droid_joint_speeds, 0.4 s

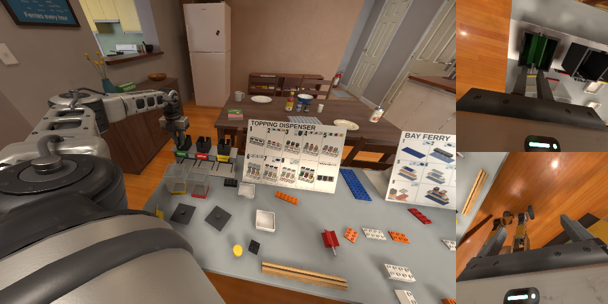R joints 103 78 -98 143 -84 91 -116, 271 -259 260, 0 0 -100, 0 -100 0, 110. L joints 75 85 -85 64 -87 80 14, 356 638 181, 1 0 -100, 58 -82 0, 20. Torso joints 473. Base. Head 45 38. Camera 101 61 579, 56 56 -61, 71 -71 0

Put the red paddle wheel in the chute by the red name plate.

[0.00, 0.00, 0.00, 0.00, 0.00, 0.00, 0.00, 0.00, 0.12, 0.10, 0.16, 0.50, -0.12, 0.26, 0.41, 0.82, 0.000, 0.000, 0.000, 0.000, 0.00, 0.00]
